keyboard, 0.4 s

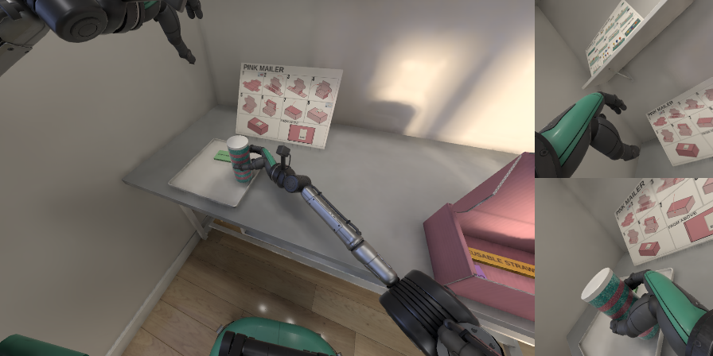R -101 392 456, -97 20 16, 16 0 99, 59, tips 15 10 124, 24 85 125, 7 85 125, -10 40 60, -21 39 54. L -149 58 442, 11 71 70, -12 71 -70, 72, tips 15 -3 125, 23 -91 126, 7 -90 125, -10 -41 66, -21 -39 59. Base. Head 10 38. Camera 1264, -2 73 68, 100 3 0

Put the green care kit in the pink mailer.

R> d9 r43 s12 i1 q1 l5 x15 ring 0 1 -2 little 0 1 -1 L> a6 f65 w23 k8 e1 j2 x3 thumb 0 -3 0 index 0 1 0 middle 0 2 0 ring 0 0 -1
